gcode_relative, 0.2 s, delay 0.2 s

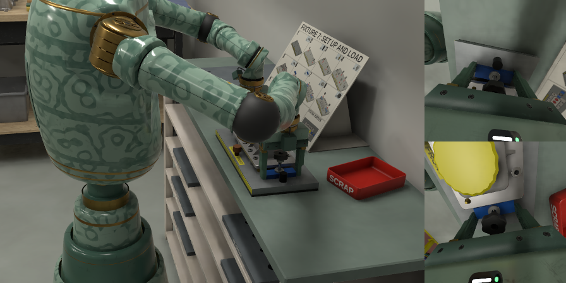R 435 -162 37, 1 0 -100, 99 12 1, 79. L 406 109 38, -1 0 -100, 100 7 -1, 79. Base. Camera 90 -1375 691, 13 90 -42, 99 -13 3

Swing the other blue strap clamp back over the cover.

T1 G91 G1 X0.5 Y-0.1 Z13.3 A0.0 B0.0 C0.0 S69.8
T2 G91 G1 X0.0 Y-0.1 Z13.7 A0.0 B0.0 C0.0 S70.1
